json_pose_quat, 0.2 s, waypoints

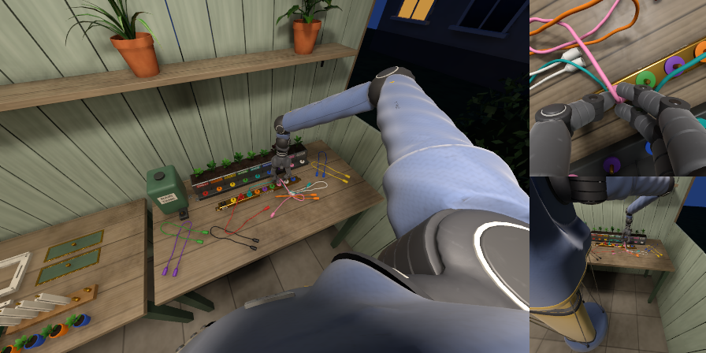R 736 -399 911, -15 8 -99, 50 87 0, 0, tips 0 -15 175, 15 7 177, -15 7 177. Base. Camera 126 -39 1736, 61 -26 -75, -40 -92 0
{"arm": {"position": [0.736, -0.399, 0.911], "rotation": [0.082, -0.255, -0.963, -0.020], "gripper": 0.000, "thumb": [0.000, -0.015, 0.175], "index": [0.015, 0.007, 0.177], "middle": [-0.015, 0.007, 0.177]}, "base": [0.000, 0.000, 0.000]}

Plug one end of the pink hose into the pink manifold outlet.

{"arm": {"position": [0.736, -0.398, 0.909], "rotation": [0.083, -0.256, -0.963, -0.022], "thumb": [0.000, -0.012, 0.175], "middle": [-0.015, 0.008, 0.177]}}
